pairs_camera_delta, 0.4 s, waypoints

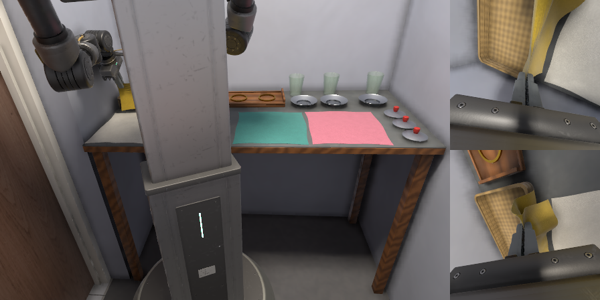R -240 -266 1203, 9 54 84, -7 84 -54, 2. L -424 -268 1224, 9 54 84, -7 84 -54, 2. Base. Camera 511, -5 -85 -52

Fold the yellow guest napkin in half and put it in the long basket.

R: position x=+4 y=-9 z=+31 rotation rx=+1.0 ry=+0.1 rz=-0.2 grip=-2 | L: position x=+3 y=-10 z=+31 rotation rx=+1.1 ry=-0.2 rz=+0.1 grip=+3 | base forward=+0 left=+0 turn_left=+0.0
